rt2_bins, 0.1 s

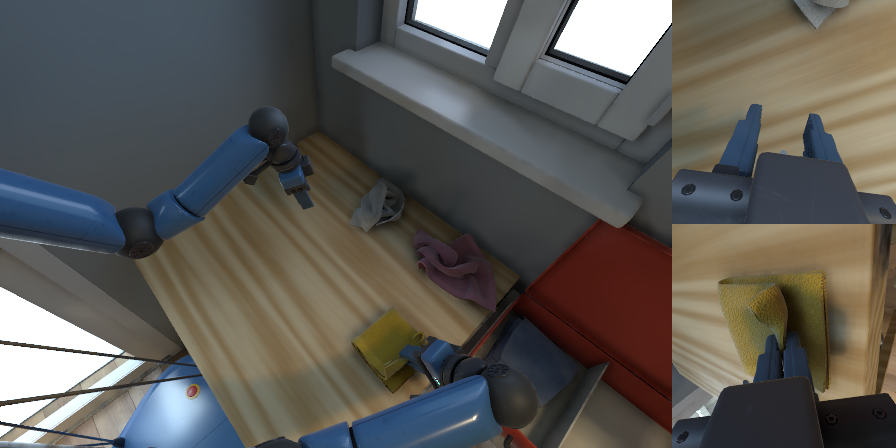R 549 -287 798, 0 59 -81, -1 -81 -59, 7. L 616 129 878, 23 -8 -97, -50 -87 -4, 43. Base. Camera 327 -321 1472, 39 45 -80, 75 -66 -1

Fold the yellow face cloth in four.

0 128 128 129 125 127 128 201 128 128 128 128 128 128 138 128 128 128
